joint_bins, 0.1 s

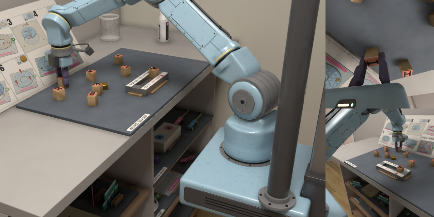R joints 15 50 33 74 -49 76 -71, 677 22 40, 0 0 -100, -94 35 0, 28. Torso joints 535. Camera -181 1051 573, 40 -81 -44, -90 -44 0

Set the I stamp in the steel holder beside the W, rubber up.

132 124 129 134 129 126 126 0 128
